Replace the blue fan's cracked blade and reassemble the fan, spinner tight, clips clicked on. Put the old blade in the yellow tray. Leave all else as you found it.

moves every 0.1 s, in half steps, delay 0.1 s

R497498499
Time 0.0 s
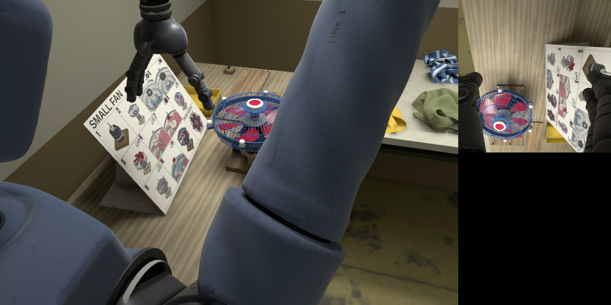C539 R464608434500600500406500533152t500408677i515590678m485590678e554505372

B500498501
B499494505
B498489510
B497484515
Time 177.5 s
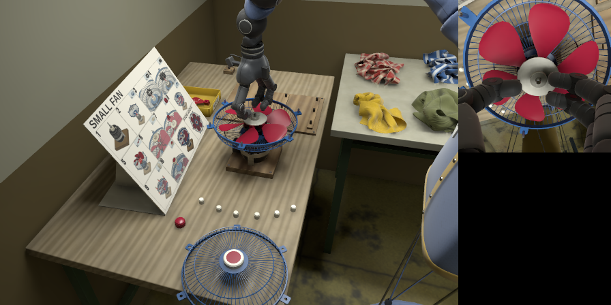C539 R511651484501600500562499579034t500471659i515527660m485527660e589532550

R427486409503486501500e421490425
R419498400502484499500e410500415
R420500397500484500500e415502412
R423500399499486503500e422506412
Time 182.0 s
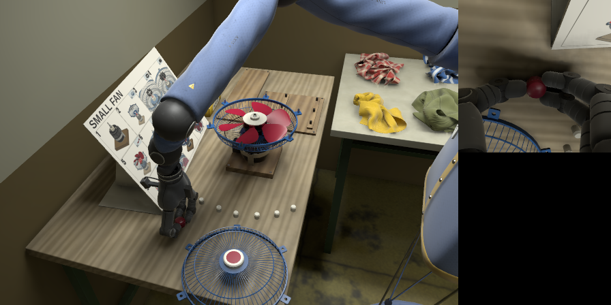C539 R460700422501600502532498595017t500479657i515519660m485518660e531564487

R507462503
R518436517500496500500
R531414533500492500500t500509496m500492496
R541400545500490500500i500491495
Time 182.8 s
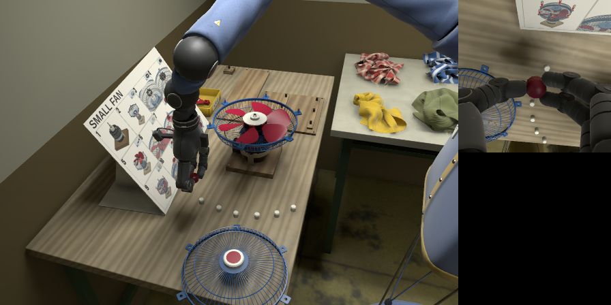C539 R473666437499600501520499598017t500479657i515519660m485518660e549538505

R551400557501486497500e569430548
R563422572501482497500e573444562
R575446583501480497500e578458573
R581470593501480497500e581472581
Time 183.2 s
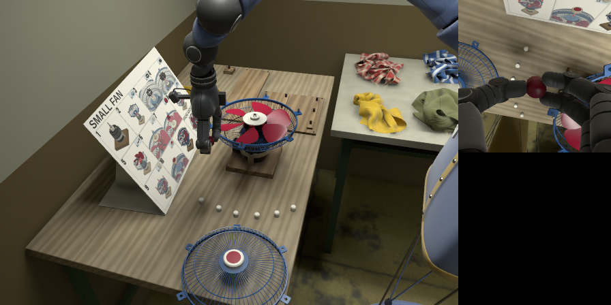C539 R486649452499600501508499600017t500479657i515519660m485518660e565525519

R582482595501478497500e582480583
R584492593501478497500t500508497e582488583
R584496593501478497500e584494582
R583500592501478497500e586498578
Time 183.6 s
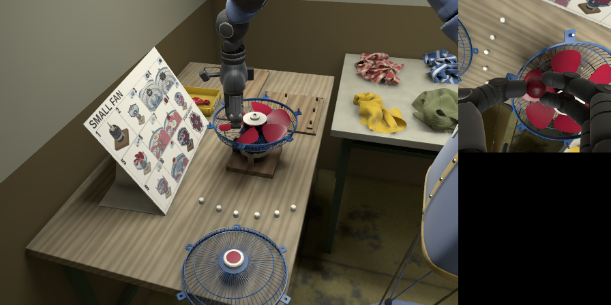C539 R504647472499600501492499600017t500479658i515519660m485518660e584521537

R577506586501480497500e580502570
R561512565501486497500e559508555
R540514543501490497500e535510537
R519510519
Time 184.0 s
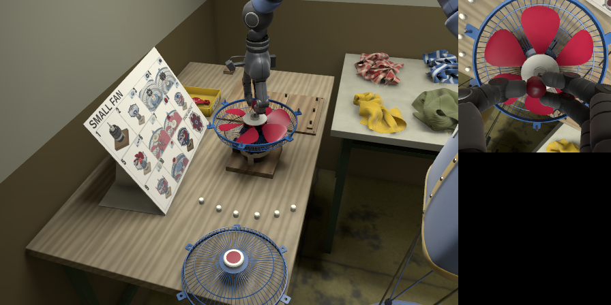C539 R517650487499600500480500598017t500479658i515519660m485518660e598522548

hold
R501498497
hold
hold
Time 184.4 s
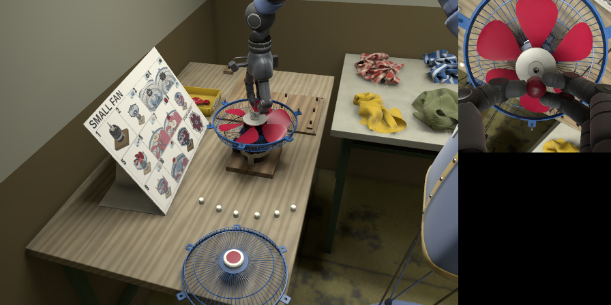C539 R518650488500600500480500598017t500479658i515518660m485518660e598522549

hold
hold
R501496494
hold
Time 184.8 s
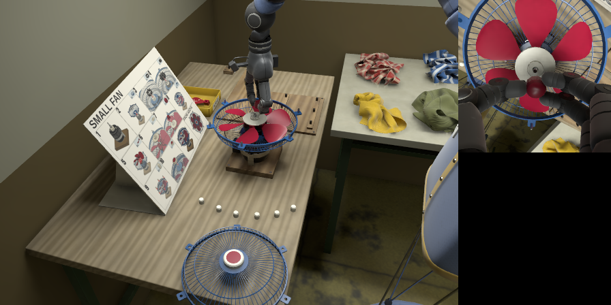C539 R518650488500600500480500598017t500479658i515519660m485518660e598522549

hold
hold
R490508495505500504500
R480518491509500503500
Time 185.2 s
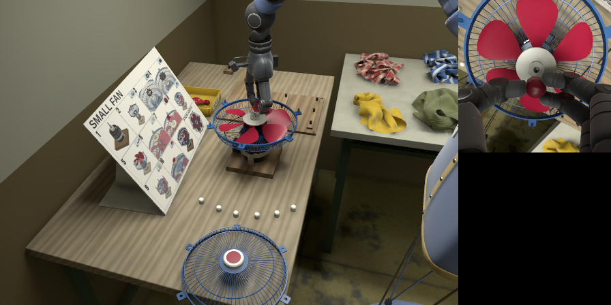C539 R517651488499600501480498598017t500479658i515519660m485518660e597522548

R483524492509500503500
R491522494
R501516497
R502510499
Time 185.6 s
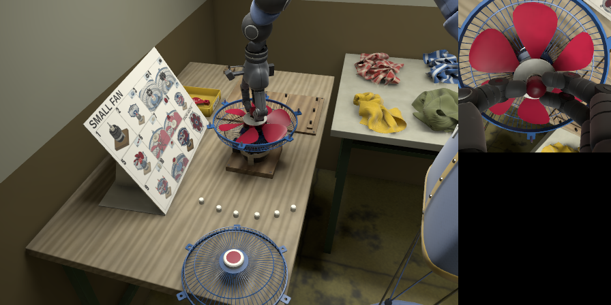C539 R514656487498600506480494598017t500479658i515518660m485518660e592524546

R501504497
hold
hold
R500498496500534500500
R500498496500570500500e488512503
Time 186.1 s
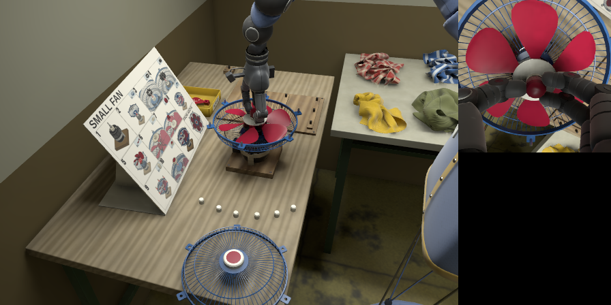C539 R514657487498600506483494598017t500479658i515518660m485518660e591525546

R500498496500592500500
R498498497500598500500
R499498498500602500500e489526512
R499500498500604500500
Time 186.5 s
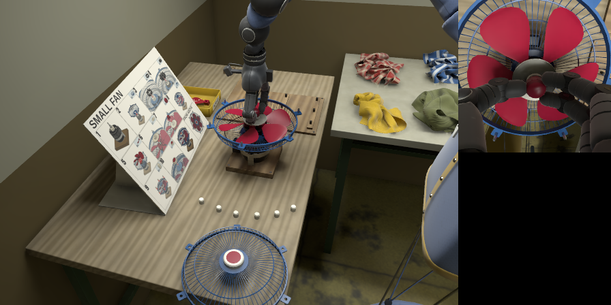C539 R514657487502600506548494588017t500479658i515518660m485518660e588528547

R499500498500604500500e495528518
R499498498498604501500
R500500500500602500500i500490495
R500500500500600500500e501530523
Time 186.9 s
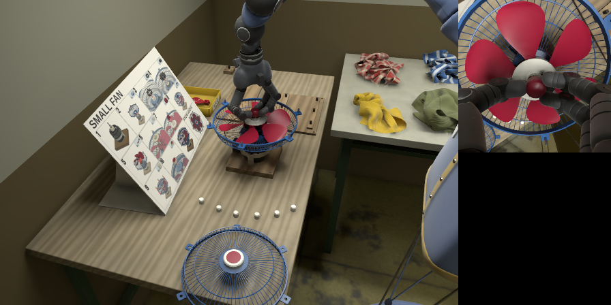C539 R514657487505600502595494530017t500479658i515518660m485518660e588534551

R502500499500598500500
R502500499500598500500e507528526
R502500499500600500500
R502500499500598500500
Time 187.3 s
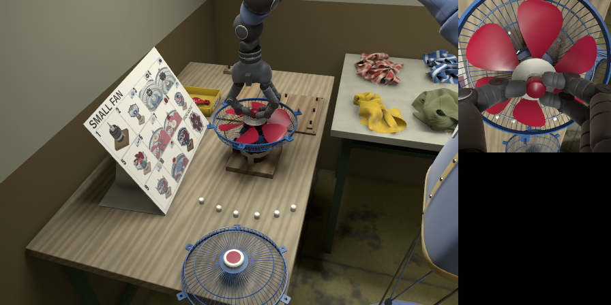C539 R514657488506600498591494460017t500479658i515518660m485518660e589539556

R503498498500598500500e511532528
R503498498500596500500
R503500498500596500500e513526525
R503500498500594500500
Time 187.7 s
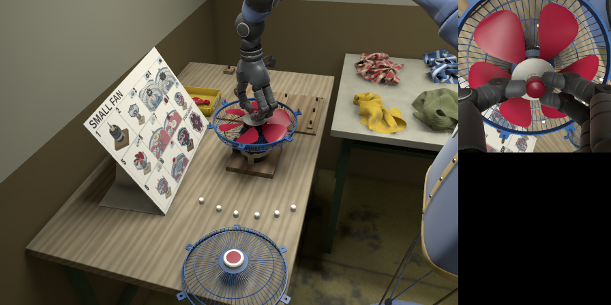C539 R514657488503600495542494409017t500479658i515518660m485518660e591545561

R505498497500594500500e510522520
R505498497500594500500
R505500497500594500500e507520515
R504500495500594500500
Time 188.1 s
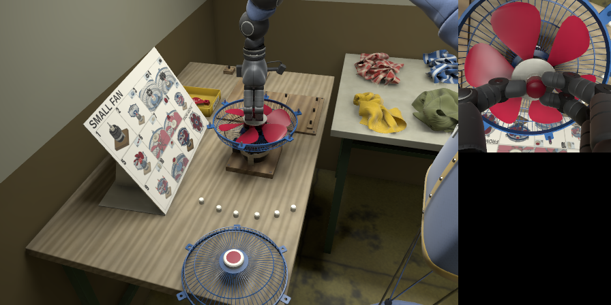C539 R514657488499600494474494404017t500479658i515518660m485518660e593549564

R504498495500594500500
R504498495500594500500e500514507
R506500494500592500500e501502502
R503500493500590500500e504466483
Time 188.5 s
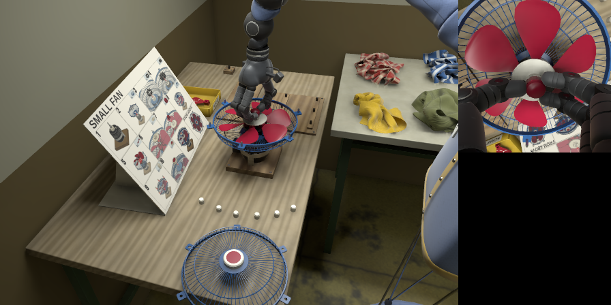C539 R514657488495600496418493443017t500479658i515518660m485518660e594551565

R503498493500582500500e505442471
R503498493502554499500
Re501490494
hold
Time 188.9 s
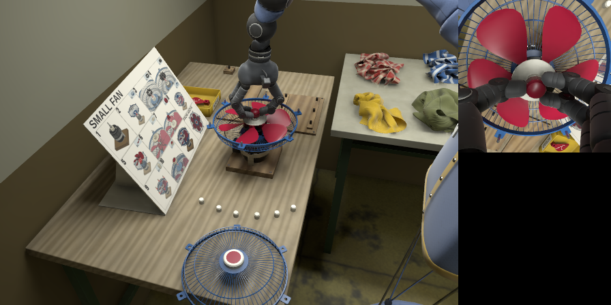C539 R514657488494600499401494488017t500479658i515518660m485518660e594542561

hold
R502496496503500493500t500507497i500492495m500494497
R501494494504494488500t500503499i500497498m500498499
R501492494503464491500t500499500i500501500m500501500
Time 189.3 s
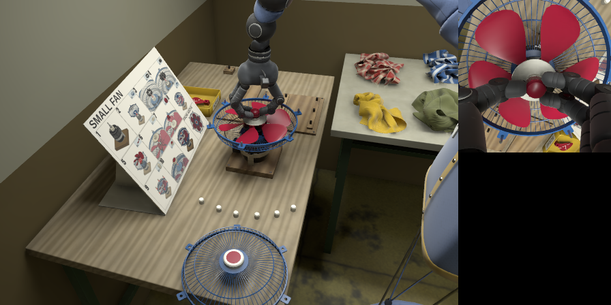C539 R514657488496600499401496489017t500479658i515519660m485518660e592541559

R501494494502430496500t500498499i500502500m500502500e495486489
R501494497502410499500t500497499i500503500m500503500
R501494497502402499500t500496500i500504500m500504500e501482490
R501498497500400500500t500495501i500506500m500507500
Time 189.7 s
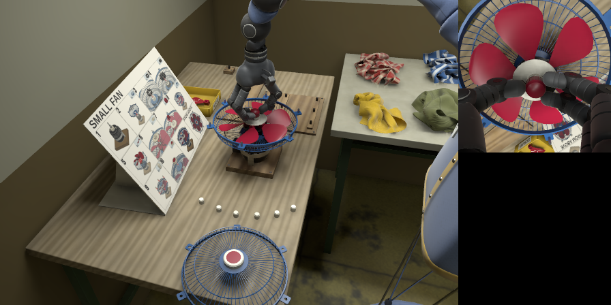C539 R514656488500600500419500442022t500476658i515521660m485520660e591538556

R499498498500400500500t500497501m500505500e503484491
R499498498500402500500t500499500i500503500
R501496497500400500500
R501496497501400502500e503484491
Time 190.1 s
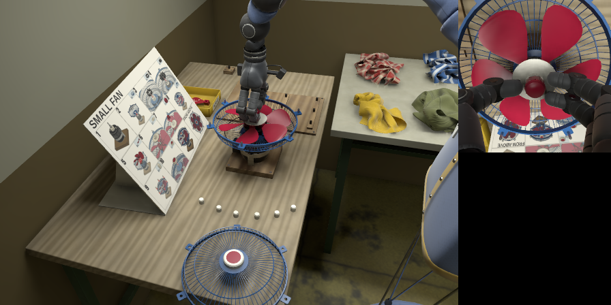C539 R514656488500600500479500402031t500472658i515526660m485526660e592535554

R501496497501402502500
R501496497500402500500e501482487
R501498497502402499500
R498498497501402502500
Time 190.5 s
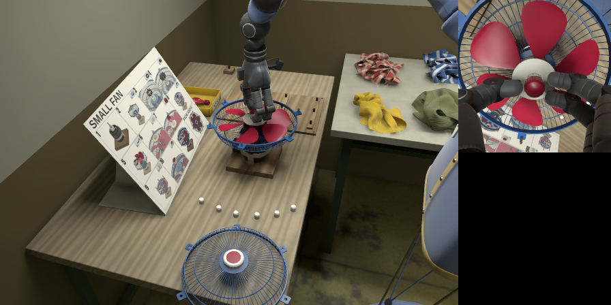C539 R514656488500600500550500414031t500472658i515526660m485526660e593530551

R501498497501402502500e502486489
R502498499500402500500
R502496496500402500500e503482486
R501496494500402500500
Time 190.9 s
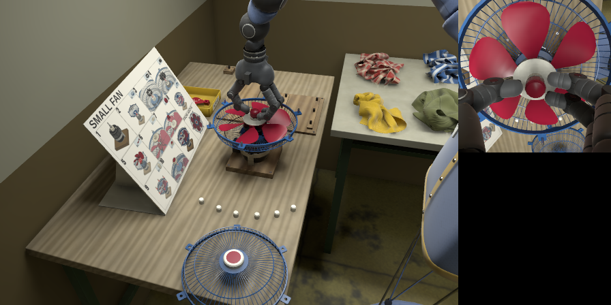C539 R514656488500600500595500469031t500472658i515526660m485526660e593526548

R501496494501400502500e502482484
R501498497501402502500
R501498497500402500500e502482484
R502498496500402500500
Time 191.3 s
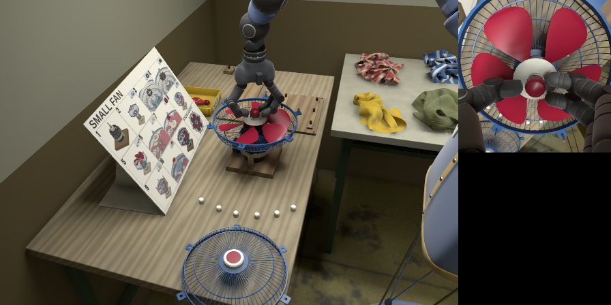C539 R514656487500600500591500540031t500472658i515526660m485526660e594521545

R502496496500400500500
R503496498501400502500e504482483
R502498499501402502500
R502498496500402500500
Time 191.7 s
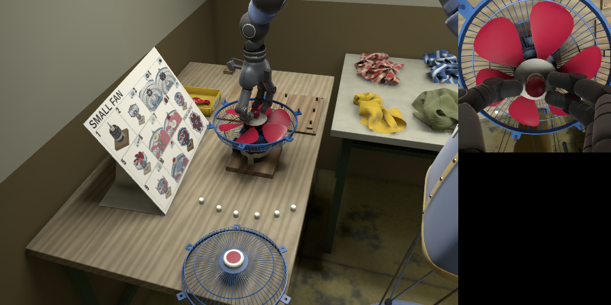C539 R514656487500600500540500592031t500472658i515526660m485526660e595517541

R503496498502402499500e501482480
R501496497500402500500
R502498496500406500500e498510508
R501498497500412500500e494540542
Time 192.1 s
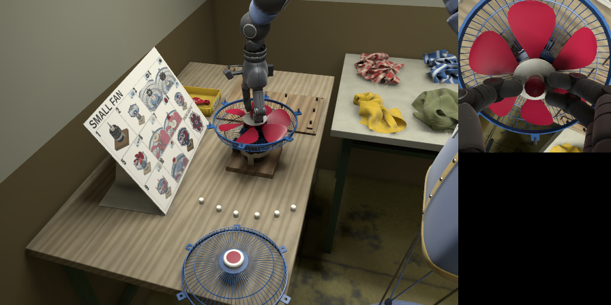C539 R514656487500600500469500595031t500472658i515526660m485526660e595514538

R502498499500440500500e493538538
R502498499500474500500
hold
hold
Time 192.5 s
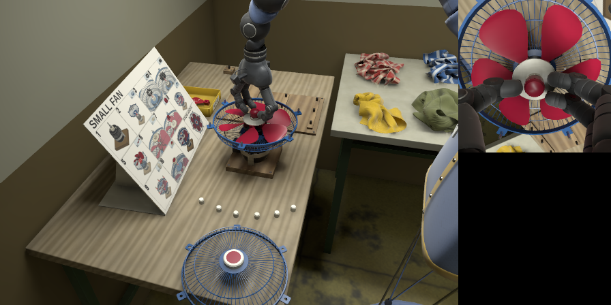C539 R514656488500600500438500578031t500472658i515526660m485526660e595519543

hold
hold
Rt500506500i500495500m500495500
hold
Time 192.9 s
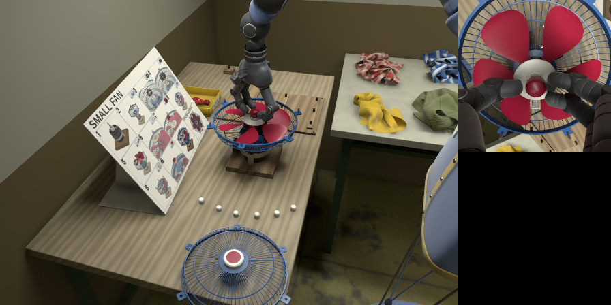C539 R514656487500600500438500578031t500473658i515526660m485526660e595519543

Ri500495500m500495500
Rt500498500i500495500m500495500
Rt500500499i500499499m500499499
Rt500504498i500497498m500497498
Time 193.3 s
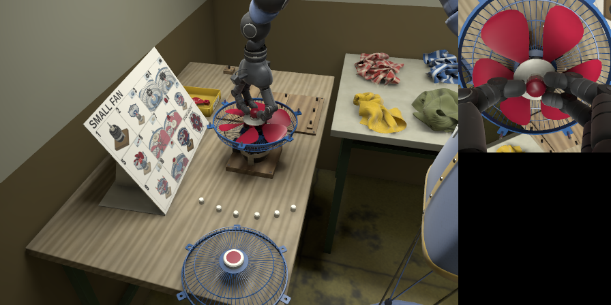C539 R514656487500600500438500578021t500476658i515520660m485520660e595519543

Rt500508496i500495497m500495497
Rt500505498i500497499m500497499
Rt500505498i500497499m500497499
Rt500505497i500496498
R501498497500512500500m500496498
R501498497500544500500t500508497i500493498m500493498
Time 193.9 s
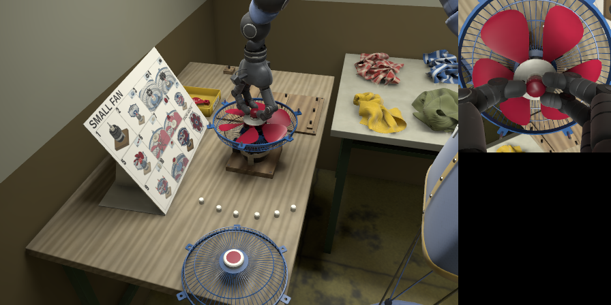C539 R514656487500600500440500580018t500478657i515519659m485519659e594519543

R501498497500574500500t500508497e493550540
R501498497500590500500t500509496i500492497m500492497
R501500497500596500500t500510496i500491496m500491496
R501500497500598500500t500511495
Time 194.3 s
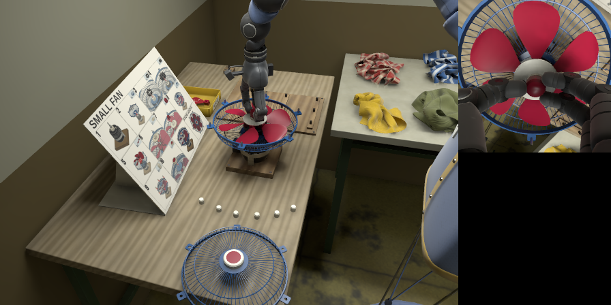C539 R514656487500600500498500600017t500479658i515519660m485518660e593527549

R501498497500598500500i500491496
R501500497500598500500e496524517
R501500497500598500500
R501500497498598501500e499522517
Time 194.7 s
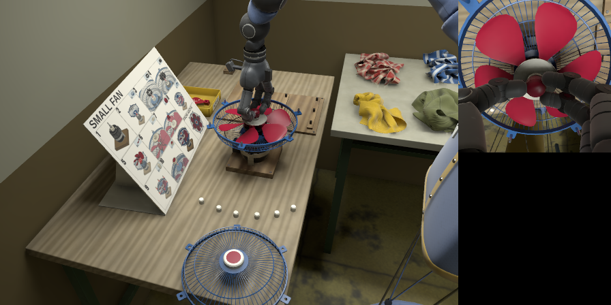C539 R514656487500600501565500576017t500479658i515519660m485518660e592531552

R502500499498598501500
R502500499500598500500
R503500498500596500500e497522514
R503500498500594500500e500510507
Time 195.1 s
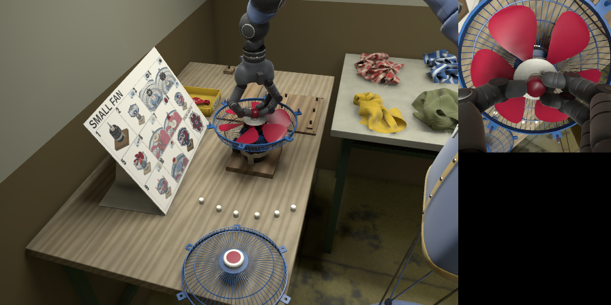C539 R514656488500600500599500514017t500479658i515519660m485518660e591535555

R503500498500592500500e503502505
R503500498500594500500
R503500498500596500500e499518513
R502500496498598501500
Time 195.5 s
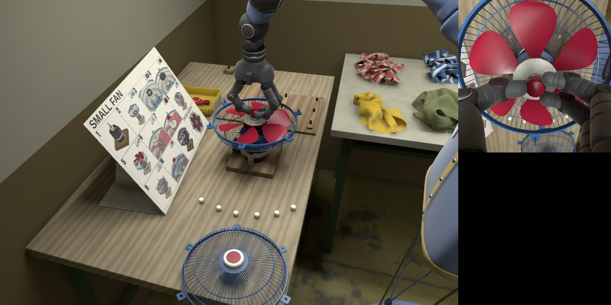C539 R514656488500600500585500447017t500479658i515519660m485518660e591537555

R502500496501598502500e501520516
R502500496500596500500
R504500495500598500500t500510495m500490495e497520509
R504500495500598500500
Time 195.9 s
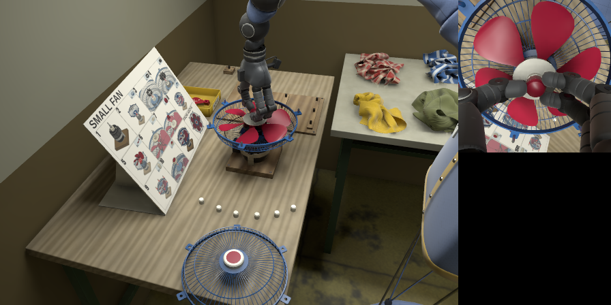C539 R514656488500600500528500404017t500479658i515519660m485518660e591540558

R504500495500598500500e497520509
R502500496500598500500
R504500495502598499500e495516508
R504500495502598499500
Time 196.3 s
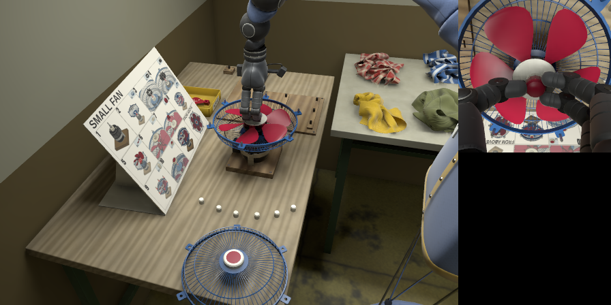C539 R514656488500600500457499410017t500479658i515518660m485518660e591544560

R503500493500596500500
R501500494500596500500e497520509
R501500494500598500500
R501500494502596499500e500486493
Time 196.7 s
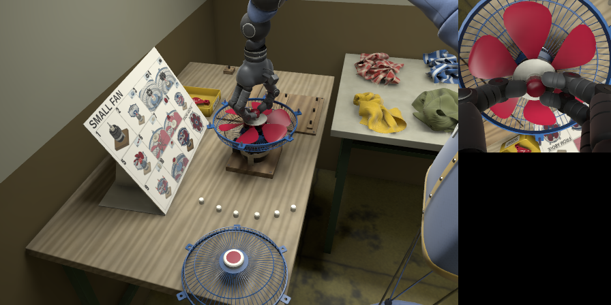C539 R514656488499600500408499461017t500479658i515518660m485518660e590547561

R501500494500592500500e507460481
R501500494502566499500
R502500496500530500500
hold
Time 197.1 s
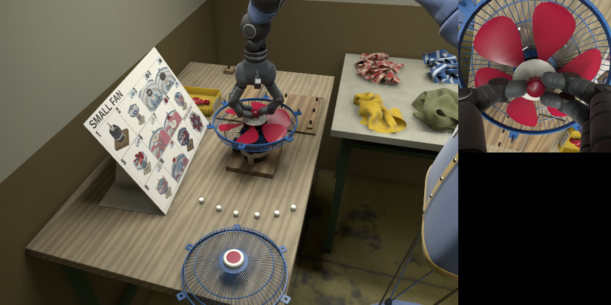C539 R514656488499600500400499507017t500479658i515518660m485518660e591542559

hold
Rt500510496
Rt500505498i500496498m500495498
Rt500499500i500500501m500500501
Rt500498500i500502500m500502500
Rt500497500i500503500m500503500
Rt500496500i500504500m500504500
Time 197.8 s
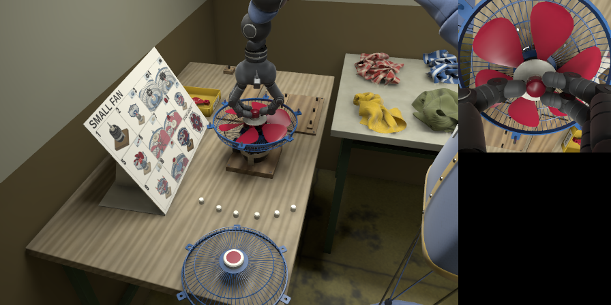C539 R514657488499600500400499507021t500476658i515520660m485520660e591542559

Rt500495500i500506500m500506500
R501496497t500497500
Rt500499501
hold
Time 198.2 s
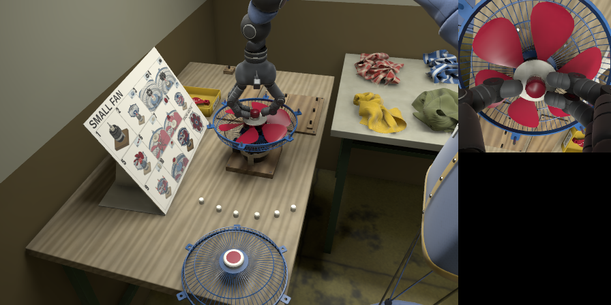C539 R514657488499600500400499507031t500472658i515526660m485526660e591542559

hold
R501498497500478500500e501496497
R501498497500442500500
R501496497500416500500e503488493
R502496499502406499500
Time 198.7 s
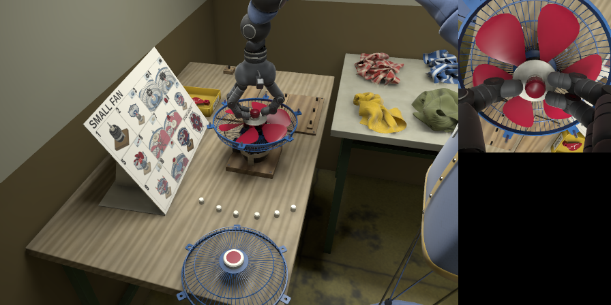C539 R514657487500600500402500480031t500473659i515526660m485526660e591540558

R501496497501402502500e506486494
R501498497500402500500
R501498497500402500500e502486492
R499498498500402500500
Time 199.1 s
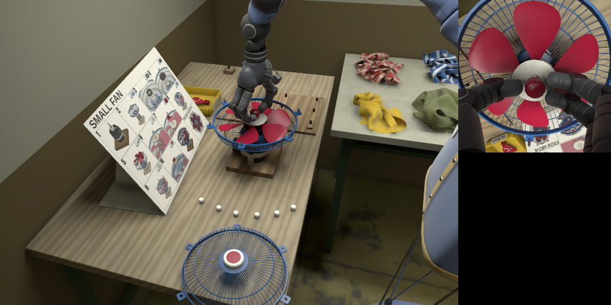C539 R514657488500600500440500420031t500473659i515526660m485526660e592536556

R501498497501402502500
R501496497501402502500e503486491
R501496497502402499500
R501496497502404499500e501482487
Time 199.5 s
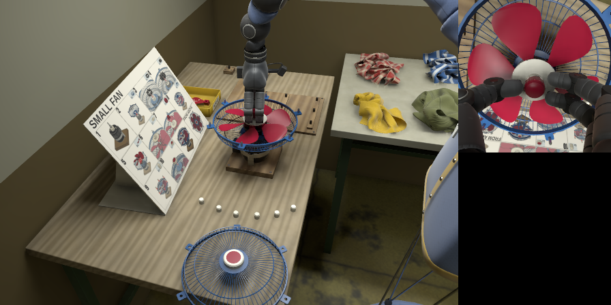C539 R514657488500600500509500400031t500473659i515526660m485526660e592533553

R501498497500402500500
R501498497500402500500e503484491
R501498497501402502500
R501496497501402502500e504482488
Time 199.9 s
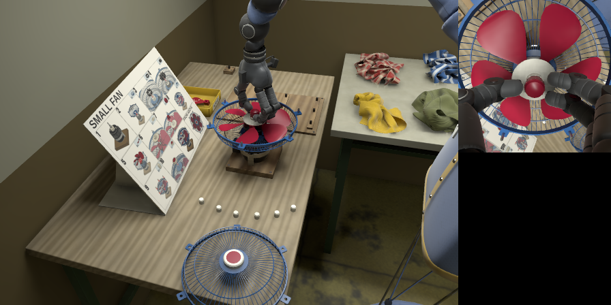C539 R514657488500600500573500431031t500473659i515526660m485526660e593529550

R501498497500402500500
R501496497500404500500e501484487
R502498496500404500500
R502496496500402500500e503482486
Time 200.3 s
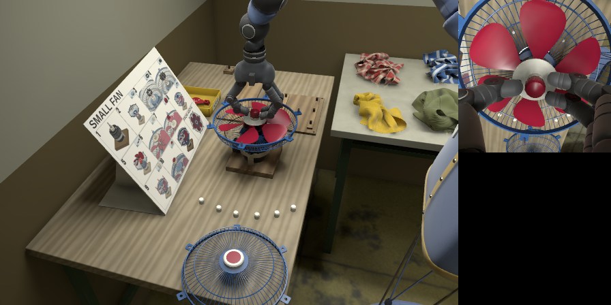C539 R514657488500600500600500496031t500473659i515526660m485526660e593524547

R501498497500402500500
R500496496501402502500e502482484
R502498496501404502500
R502496496500404500500e504482483
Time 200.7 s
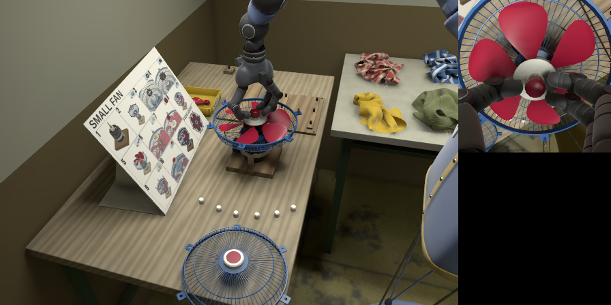C539 R514657487500600500577500564031t500473659i515526660m485526660e594520543

R501496497500402500500
R501496497500402500500
R503498498500402500500e502482484
R503498498501402502500
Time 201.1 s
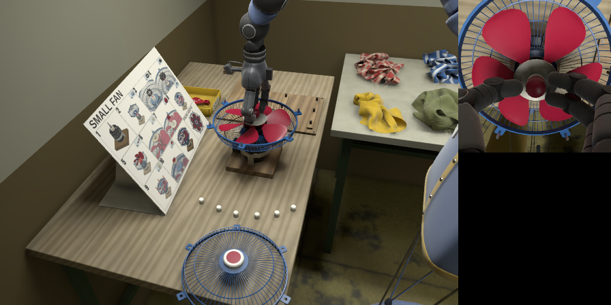C539 R514657487500600500515500599031t500473659i515526660m485526660e595515539

R502498496501404502500e500492493
R502498496500406500500e495532529
R502498499500422500500e494544542
R501500502500456500500
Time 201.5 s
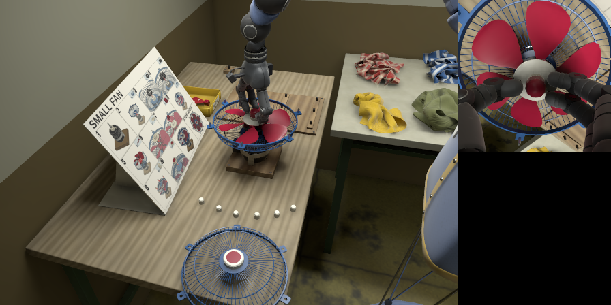C539 R514657487500600500448500586031t500473659i515526660m485526660e595518542

hold
R502496492502498499500
R501496494
hold
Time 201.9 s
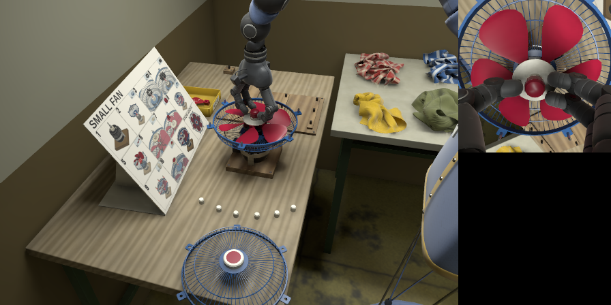C539 R514657487500600500438500578031t500473659i515526660m485526660e594518542

Rt500507500i500495500m500495500
hold
Ri500495500m500495500
Rt500499499i500495500m500495500
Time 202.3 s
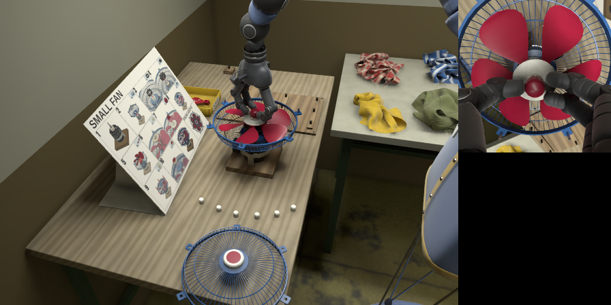C539 R514657487500600500438500578023t500477659i515522660m485522660e594518542

Rt500500498i500499499m500499499
Rt500504497i500497498m500497498
Rt500509495i500494496m500494496
Rt500511494i500493496m500493496
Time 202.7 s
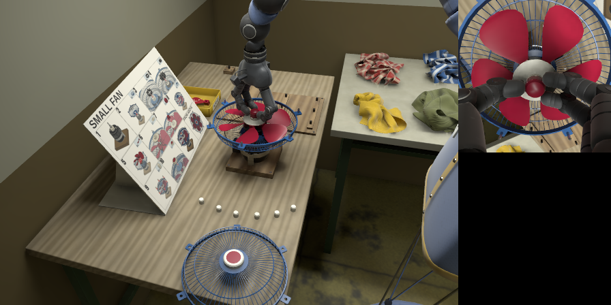C539 R514657487500600500438500578018t500478658i515519659m485519659e594518542

Rt500512495i500492497m500492497
R501496497
R501496497500510500500
R501496497500544500500e498526523
R501498497498576501500i500491496m500491496e494556547
